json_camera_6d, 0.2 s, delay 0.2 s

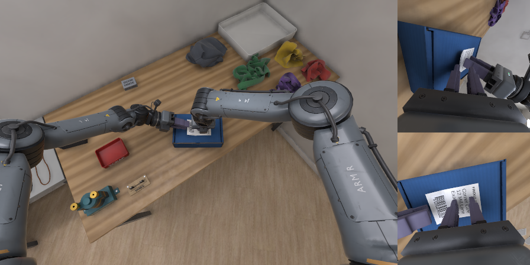R 18 -25 801, 0 19 98, 100 -1 1, 27. L -61 -34 783, 86 17 47, 50 -31 -81, 20. Base. Head 0 69. Camera 825, 0 -36 -93
{"right": {"position": [0.018, -0.025, 0.801], "rotation": [-0.012, -0.981, 0.195, 1.000, -0.011, 0.006], "gripper": 0.027}, "left": {"position": [-0.061, -0.034, 0.783], "rotation": [-0.007, -0.933, 0.359, 0.502, -0.314, -0.806], "gripper": 0.020}, "base": [0.000, 0.000, 0.000], "head": [0.000, 1.200]}

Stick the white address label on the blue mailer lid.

{"right": {"position": [0.019, -0.026, 0.797], "rotation": [-0.010, -0.981, 0.192, 1.000, -0.009, 0.004], "gripper": 0.027}, "left": {"position": [-0.127, -0.044, 0.753], "rotation": [-0.005, -0.932, 0.362, 0.605, -0.292, -0.741], "gripper": 0.055}, "base": [0.000, 0.000, 0.000], "head": [0.000, 1.200]}
